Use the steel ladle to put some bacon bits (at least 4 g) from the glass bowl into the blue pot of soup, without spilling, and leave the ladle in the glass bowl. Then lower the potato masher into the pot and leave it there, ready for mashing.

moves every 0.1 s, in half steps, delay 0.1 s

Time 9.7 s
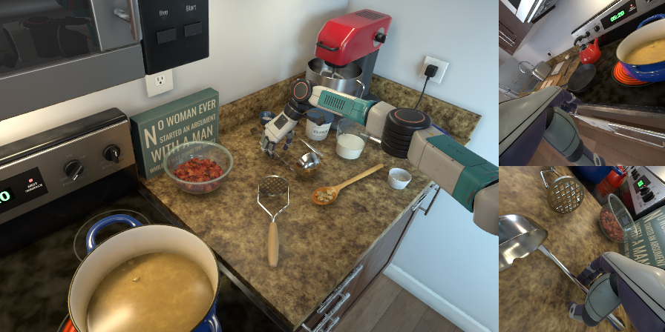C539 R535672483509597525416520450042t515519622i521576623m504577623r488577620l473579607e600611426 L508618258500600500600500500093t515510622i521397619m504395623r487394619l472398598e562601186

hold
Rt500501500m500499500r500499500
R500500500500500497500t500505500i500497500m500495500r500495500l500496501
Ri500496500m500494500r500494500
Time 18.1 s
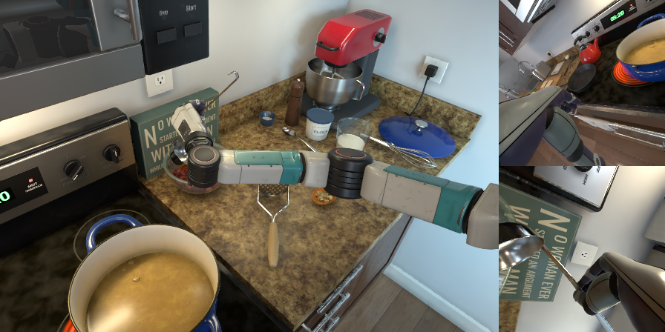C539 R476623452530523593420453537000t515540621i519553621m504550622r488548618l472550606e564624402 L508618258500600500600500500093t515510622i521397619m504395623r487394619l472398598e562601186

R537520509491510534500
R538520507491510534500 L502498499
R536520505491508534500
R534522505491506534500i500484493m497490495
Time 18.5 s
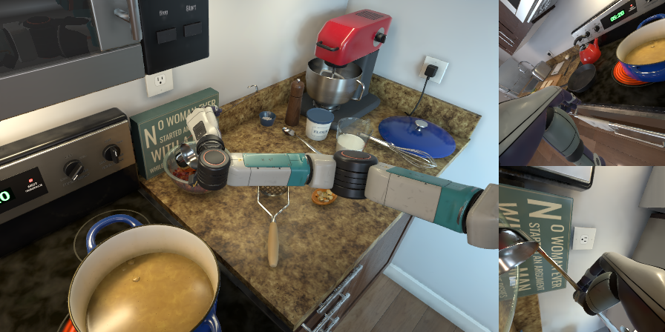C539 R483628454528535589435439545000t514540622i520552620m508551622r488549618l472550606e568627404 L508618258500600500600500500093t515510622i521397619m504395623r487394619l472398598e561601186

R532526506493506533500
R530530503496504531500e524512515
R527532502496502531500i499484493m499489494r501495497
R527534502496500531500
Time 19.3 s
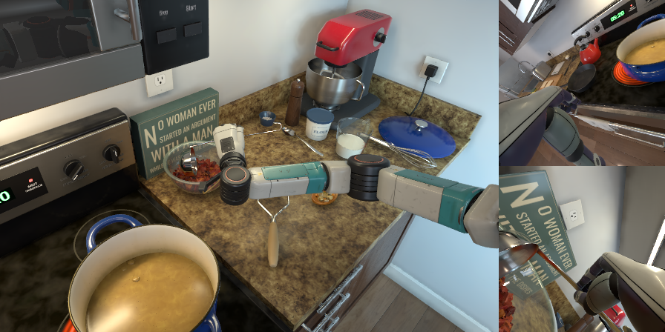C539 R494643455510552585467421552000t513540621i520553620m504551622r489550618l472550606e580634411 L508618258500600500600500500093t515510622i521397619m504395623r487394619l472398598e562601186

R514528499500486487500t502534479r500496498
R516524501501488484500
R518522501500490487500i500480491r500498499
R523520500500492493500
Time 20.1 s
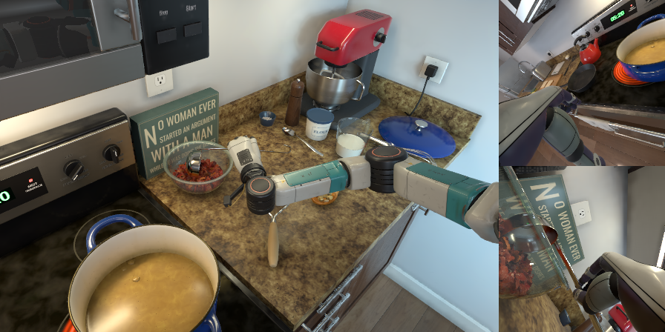C539 R503652455502551586455424547000t517542621i520557621m504549622r489549617l472550606e594633418 L508618258500600500600500500093t515510622i521397619m504395623r487394619l472398598e562601186

R528500501500498493500
R521490501502500489500
R510482500501500484500
R498476501500502480500t497531481i499477490m501492496
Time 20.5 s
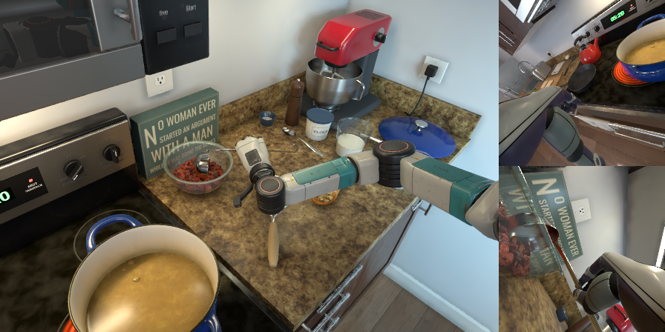C539 R508651456505551586449427546000t517542621i520557621m504549622r489549617l472550606e599630421 L508618258500600500600500500093t515510622i521397619m504395623r487394619l472398598e562601186

R490472500500502477500
R484472499502502476500
R482472499502502476500
R476474498503502475500e470494490
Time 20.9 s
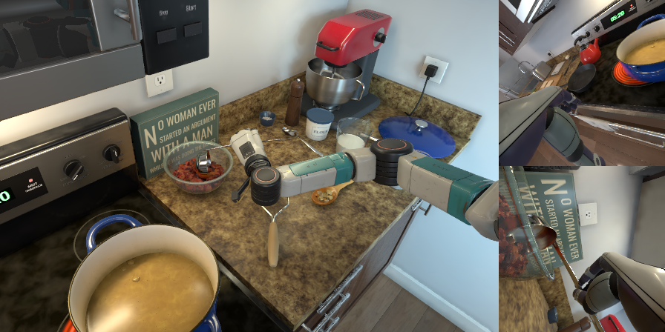C539 R505645456515548586439436547000t516542621i521557622m503549622r489549617l472550606e594629420 L508618258500600500600500500093t515510622i521397619m504395623r487394619l472398598e562601186

R473474498503502475500
R473474498502504476500t496531480
R473476498502502476500
R473476498502502476500
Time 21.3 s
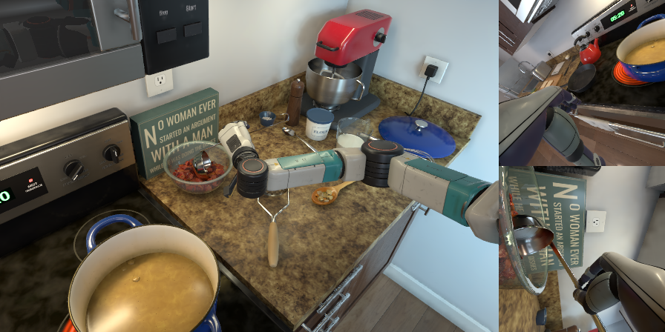C539 R500640455526543587429448547000t516541621i521556621m503550622r489549617l472550606e587628417 L508618258500600500600500500093t515510622i521397619m504395623r487394619l472398598e562601186

R470478497503502475500
R468480497505500474500t496531481m502490494
R464482495507498472500
R461484495507496472500
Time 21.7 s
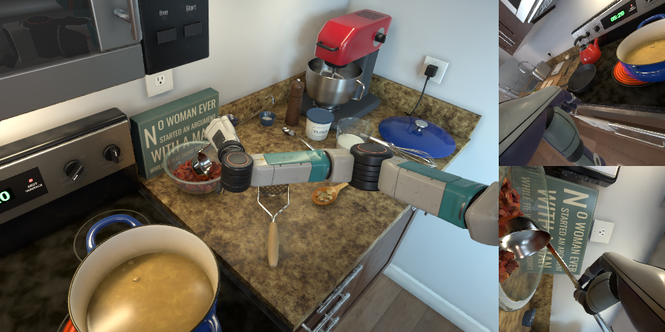C539 R494636455534535587421459547000t515542621i521556621m502551622r489549618l472550606e580628413 L508618258500600500600500500093t515510622i521397619m504395623r487394619l472398598e562601186

R460486493508494471500
R460488493510494470500
R460488493510496470500m503488493r500499499
R458488491508494471500
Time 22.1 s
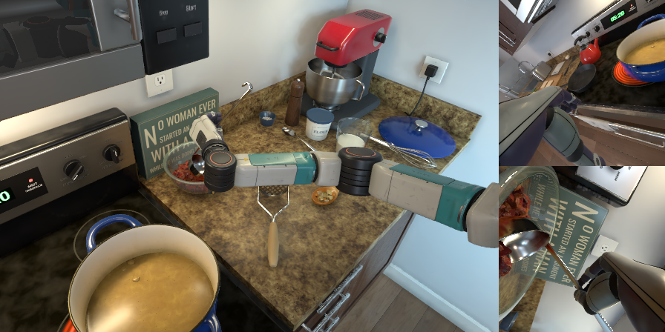C539 R485632454537521590413475542000t514542621i521556621m502551622r488550618l472550606e571627407 L508618258500600500600500500093t515510622i521397619m504395623r487394619l472398598e562601186

R458488491508492471500
R458492491507490470500t497530482i498479491m499489494
R458496491507486470500
R459496489506482468500
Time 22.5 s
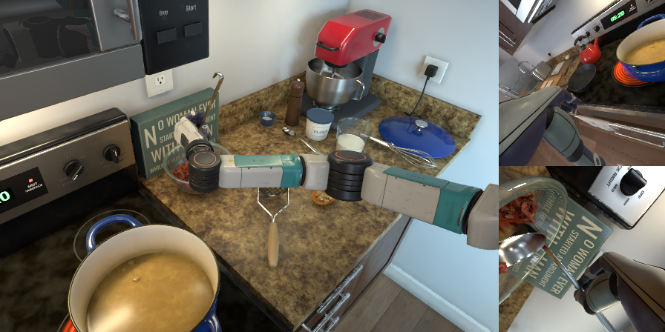C539 R475630452535507593407493535000t514542621i522555621m505552623r488551618l472550606e564625401 L508618258500600500600500500093t515510622i521397619m504395623r487394619l472398598e562601186

R459498489506482468500t498530482i498480491m501487493
R459498489506482468500
R460496487506482468500
R465486487505480474500
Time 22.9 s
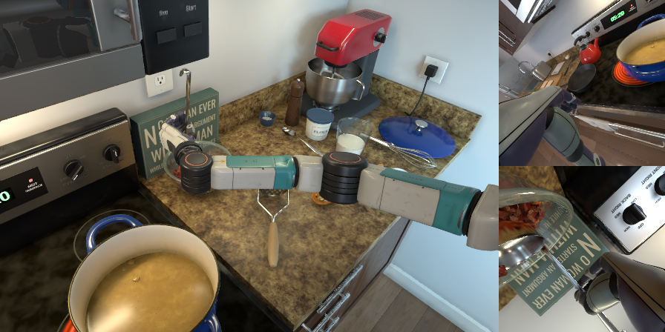C539 R465630449523494597404515523000t513541621i521555621m503552623r488551618l472550606e559623397 L508618258500600500600500500093t515510622i521397619m504395623r487394619l472398598e562601186

R472474489504480479500e503478508
R482460489502478486500
R492450489501478494500
R498458491500484500500
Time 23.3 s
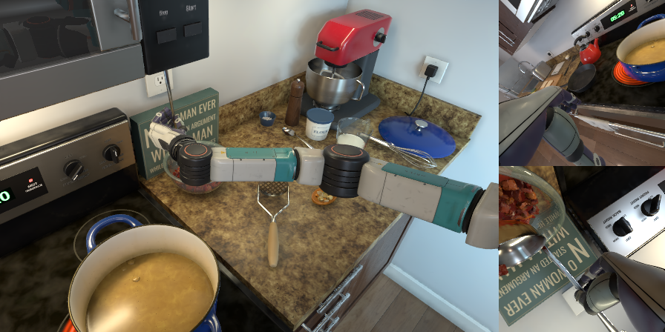C539 R459622446504489599404528507000t513542621i520555621m502552623r488551618l472550606e561618400 L508618258500600500600500500093t515510622i521397619m504395623r487394619l472398598e562601186

R499470496500490500500t500530483i499479491
R500484497500494500500
hold
hold
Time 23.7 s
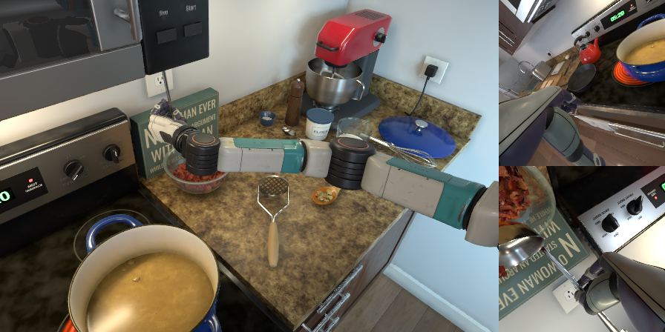C539 R459618446499489599404528502000t513541621i521554621m503552623r488551618l472550606e563617402 L508618258500600500600500500093t515510622i521397619m504395623r487394619l472398598e562601186

hold
hold
hold
R501500502
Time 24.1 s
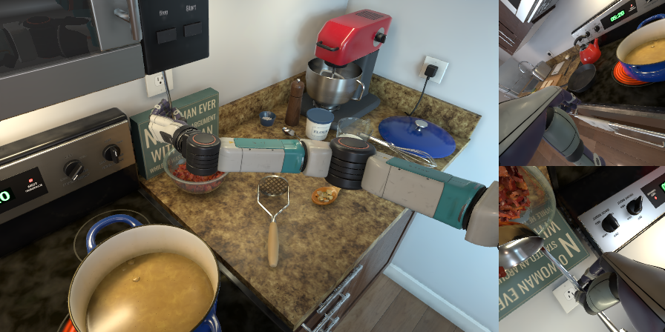C539 R459618446499489599404528502000t513541621i521554621m503552623r488551618l472550606e563617402 L508618258500600500600500500093t515510622i521397619m504395623r487394619l472398598e562601186

hold
Rt501531482i499481492r500497499
hold
hold
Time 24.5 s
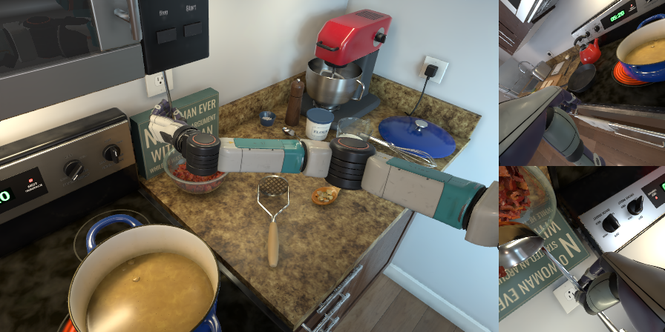C539 R459618446499489599404528502000t513541621i520554621m503552623r488551618l472550606e563617402 L508618258500600500600500500093t515510622i521397619m504395623r487394619l472398598e562601186

Ri500480491r501497499
hold
hold
hold
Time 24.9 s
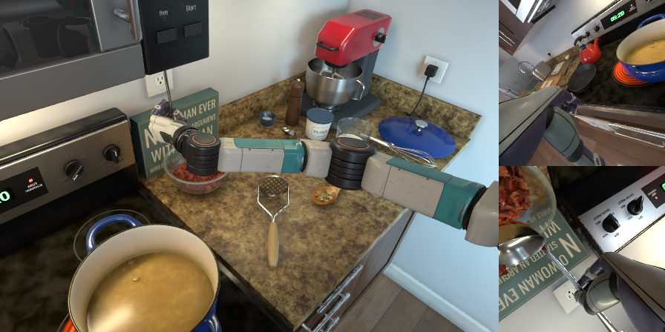C539 R459618446499489599404528502000t513541621i521554621m503552623r488550618l472550606e563617402 L508618258500600500600500500093t515510622i521397619m504395623r487394619l472398598e562601186

hold
Rt502530482r500496498
hold
hold
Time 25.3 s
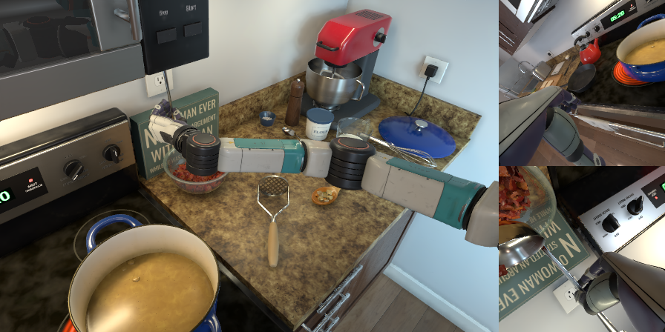C539 R459618446499489599404528502000t513541621i521554621m503551623r488550618l472550606e563617402 L508618258500600500600500500093t515510622i521397619m504395623r487394619l472398598e562601186

hold
hold
hold
hold
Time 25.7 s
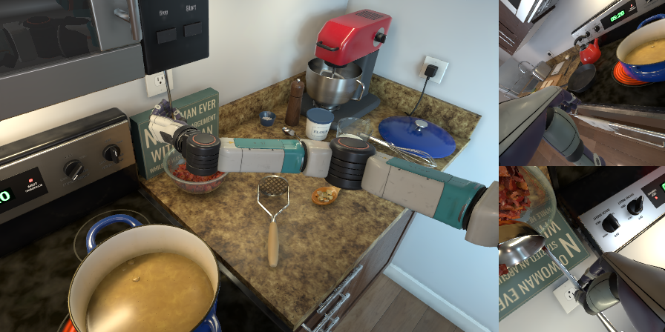C539 R459618446499489599404528502000t514541621i521555621m503551623r488550618l472550606e563617402 L508618258500600500600500500093t515510622i521397619m504395623r487394619l472398598e562601186

R506498501499502506500
R510498503498506511500
R515498506497510520500
R518498507498514527500
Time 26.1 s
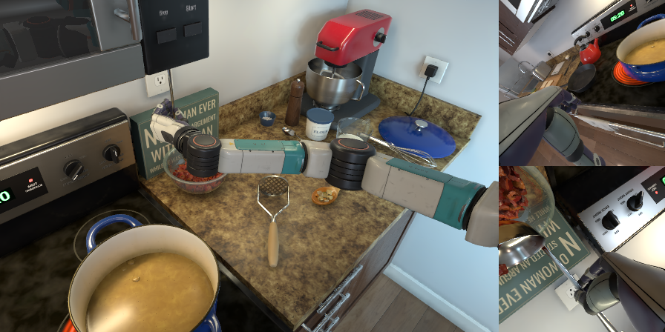C539 R460618447503490599403522505000t514541621i521555621m503551623r488550618l472550606e563618402 L508618258500600500600500500093t515510622i521397619m504395623r487394619l472398598e562601186

R520498507496516531500
R522500506497516532500
R523500507497516532500
R523500507495516534500
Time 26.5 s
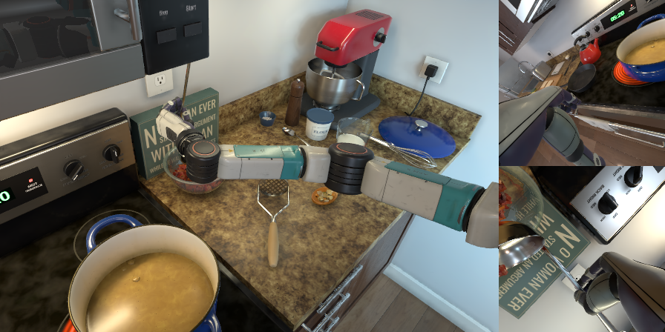C539 R465618448516495599401499516000t513541621i521554621m503551623r488550618l472550606e563620401 L508618258500600500600500500093t515510622i521397619m504395623r487394619l472398598e562601186

R523500507495516534500
R523500507497516532500t502530483m503487492
R526502508495516534500
R528508507494514535500
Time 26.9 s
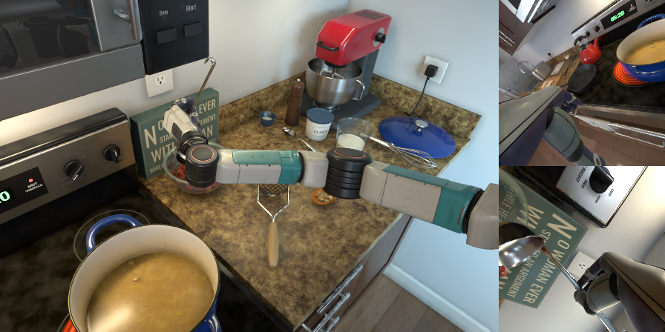C539 R470619450527504596407475528000t513541621i521554621m502551622r488550618l472550606e562622400 L508618258500600500600500500093t515510622i521397619m504395623r487394619l472398598e562601186

R530514507494510535500
R532518506494508535500e514510512
R532518506492508536500
R534518505492510536500
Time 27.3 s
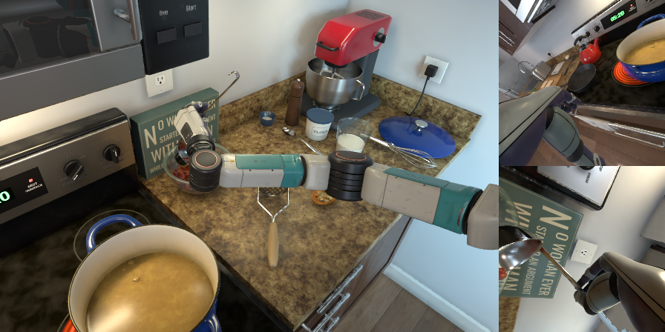C539 R477623451532518593419453536000t513541621i521554621m502551622r488550617l472550606e564625401 L508618258500600500600500500093t515510622i521397619m504395623r487394619l472398598e562601186

R534518505492510536500
R534520505494508535500i499482492m503487493
R534520505494508535500
R532522506493506533500
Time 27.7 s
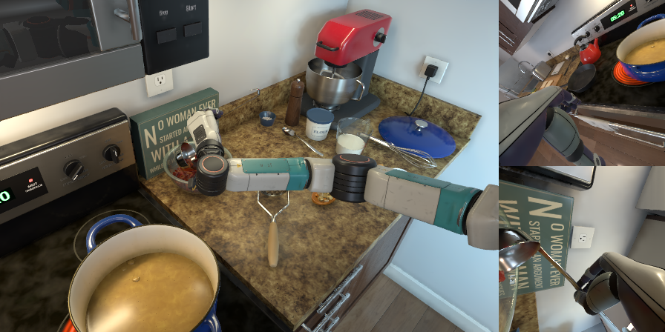C539 R484628452531531590437436544000t513540621i521554621m503551622r488550618l472550606e568628403 L508618258500600500600500500093t515510622i521397619m504395623r487394619l472398598e562601186

R531526504494504532500
R528530501495502529500
R527532502496500528500t503531482m501488493r501496498
R526534501498500527500
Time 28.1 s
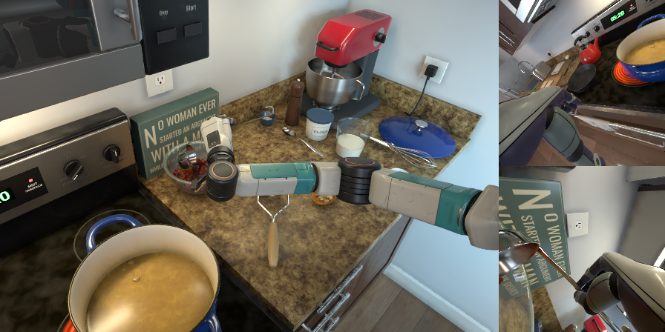C539 R490635453524542587454426548000t513540621i520553621m504552623r488550618l472550606e572632406 L508618258500600500600500500093t515510622i521397619m504395623r487394619l472398598e562601186

R526536501498498524500
R523534500499498521500e525510513
R518530501497496510500
R513526500498492494500
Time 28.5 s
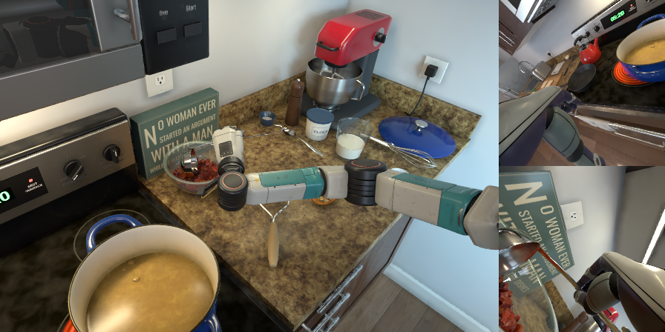C539 R495643453515547587466419549000t514540621i520554621m504551622r488550617l472550606e578636409 L508618258500600500600500500093t515510622i521397619m504395623r487394619l472398598e562601186

R510522500498488484500
R509520498499488478500
R514516499499490486500t502530483i499479491
R520516500500492493500
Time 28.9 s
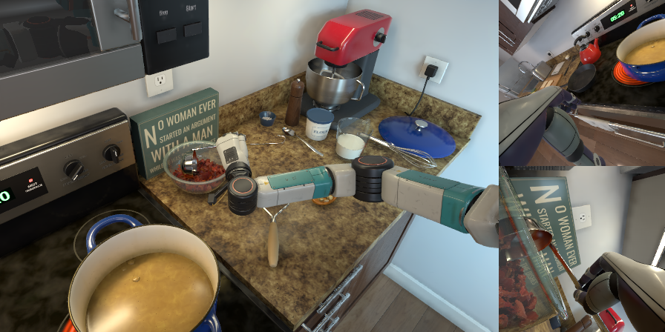C539 R497648453512546588453425546000t515542621i520557621m504551622r489547616l472550606e585636413 L508618258500600500600500500093t515510622i521397619m504395623r487394619l472398598e562601186

R524516499499494498500i499477490r499503501
R527516499500494500500
R529512498500496500500t498530482m501491495
R530508500500498500500
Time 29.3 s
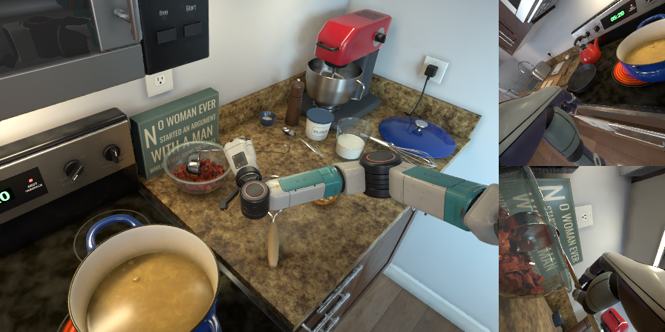C539 R502651453509546588451425544000t517541621i521557622m504549621r488549617l472550606e590635416 L508618258500600500600500500093t515510622i521397619m504395623r487394619l472398598e562601186

R530504500499498498500
R530500500500498497500
R523498500
R516500501500500497500
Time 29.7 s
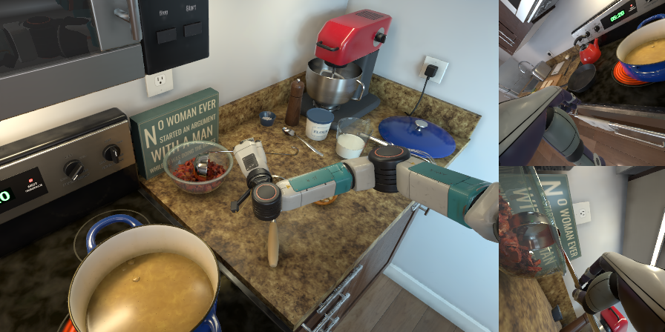C539 R508652453508546588450425543000t517541621i521557622m504548621r488550617l472550606e597633420 L508618258500600500600500500093t515510622i521397619m504395623r487394619l472398598e562601186

hold
hold
Rt497530482i498476489m501492496
hold
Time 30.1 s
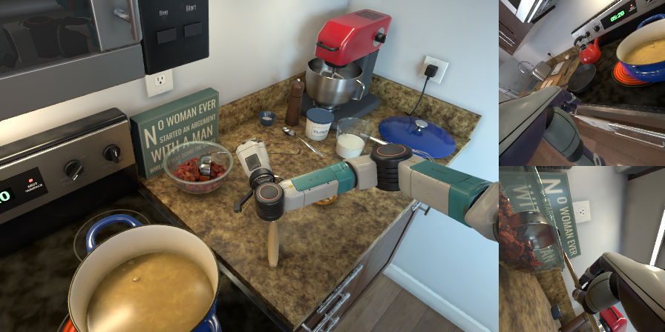C539 R509652453508546588450425544000t517541621i521557622m503548621r488550617l472550606e597633420 L508618258500600500600500500093t515510622i521397619m504395623r487394619l472398598e562601186

hold
hold
Rt496530482
hold
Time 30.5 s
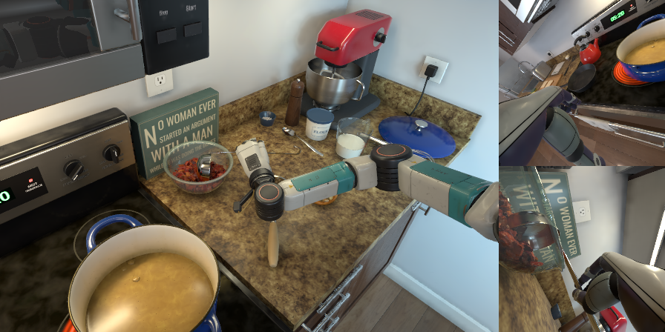C539 R509652453508546588450425544000t517541621i522557622m503548621r488550617l472550606e597633420 L508618258500600500600500500093t515510622i521397619m504395623r487394619l472398598e562601186

hold
hold
Rt495530482m502492495
hold
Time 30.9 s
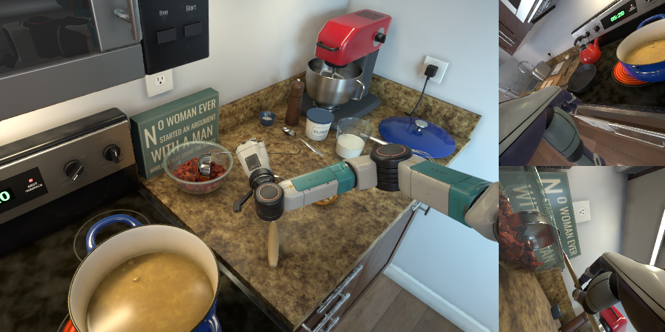C539 R509652453508546588450425544000t517541621i522557622m503548621r488550617l472550606e597633420 L508618258500600500600500500093t515510622i521397619m504395623r487394619l472398598e562601186

Rt494530482m501493496
R502496499500498497500m497497499
R504492499500498493500
R504488499499498488500m500494497
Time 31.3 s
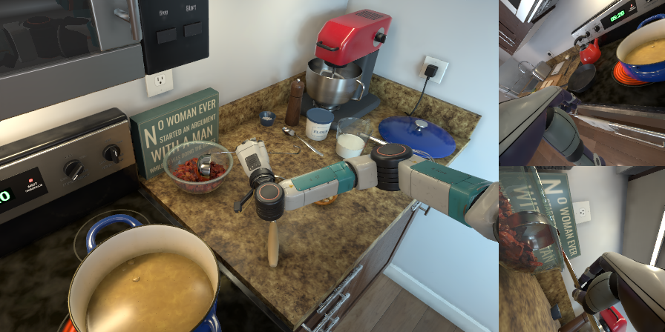C539 R509652453508546589449426543000t517541621i522557622m504549622r488550617l472550606e597632420 L508618258500600500600500500093t515510622i521397619m504395623r487394619l472398598e562601186

R504480502500498483500
R500472500500500477500
R493470500501502474500
R484470499501502474500
